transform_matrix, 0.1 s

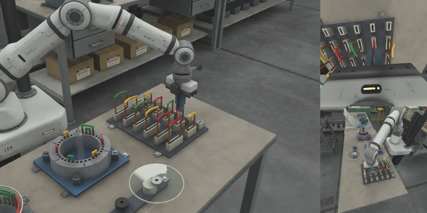R 488 497 955, 0 0 -100, 100 9 0, 4. Camera 1246 -345 1675, -60 59 -54, 68 73 3
matrix: -0.093 0.996 0.003 0.488 0.996 0.093 -0.002 0.497 -0.002 0.003 -1.000 0.955; gripper: 0.004

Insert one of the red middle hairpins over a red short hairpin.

matrix: -0.093 0.996 0.004 0.488 0.996 0.093 -0.002 0.497 -0.003 0.003 -1.000 0.965; gripper: 0.000
